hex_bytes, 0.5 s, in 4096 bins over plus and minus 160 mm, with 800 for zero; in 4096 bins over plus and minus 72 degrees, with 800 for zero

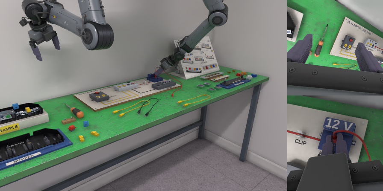R 103 454 1563, -62 72 31, 45 0 89, 11. L -437 222 1082, 3 91 40, 57 -35 75, 94. Base. Camera 1320, 1 37 93, 100 -2 0

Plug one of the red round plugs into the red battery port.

7DA82B81A800800800FF6800800800800800800000800800800
